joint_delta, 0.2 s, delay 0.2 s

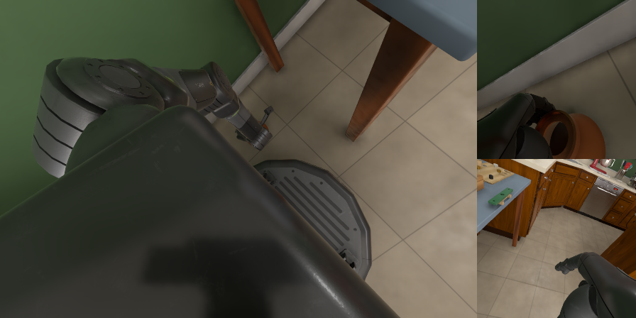R joints 142 59 -48 123 -81 116 -96, 449 -235 930, 7 25 -97, 96 -26 0, 96, tips 15 -12 123, 23 103 125, 7 106 126, -10 40 66, -22 39 60. L joints 44 28 -116 50 -149 53 14, 171 388 55, 0 0 -100, 31 -95 0, 73, tips 15 -2 124, 21 -91 125, 4 -90 125, -12 -89 121, -28 -96 106. Torso joints 11. Base. Head 49 66. Camera 261 44 987, -22 31 -93, 65 -66 -38

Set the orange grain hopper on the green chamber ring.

Rt500500500i500503499m500500500r500500500l500500500 L500501500501500500500483t500491500i500506500m500503500r500506500l500510503 B500500500 E499500
